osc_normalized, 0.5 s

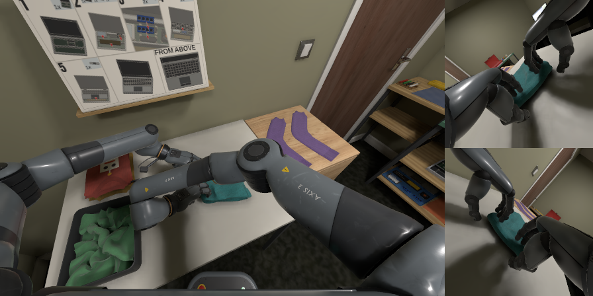R 416 98 33, 23 -26 -94, 63 -69 35, 40, tips 17 18 124, 26 75 125, 6 75 125, -15 75 121. L 519 130 32, -3 -34 -94, 9 93 -34, 41, tips 17 -18 123, 26 -75 125, 6 -76 125, -15 -75 121. Base. Head 0 49. Camera 128 0 639, 66 0 -75, 0 -100 0

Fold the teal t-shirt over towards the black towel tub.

[-0.049, 0.123, 0.093, -0.003, 0.004, 0.186, 0.17, 0.000, 0.000, 0.000, 0.000, 0.000, 0.000, 0.000, 0.000, 0.000, 0.000, 0.000, 0.000, -0.037, 0.155, 0.094, 0.000, 0.000, 0.000, 0.16, 0.000, 0.000, 0.000, 0.000, 0.000, 0.000, 0.000, 0.000, 0.000, 0.000, 0.000, 0.000, 0.000, 0.000, 0.000, 0.000, 0.000]
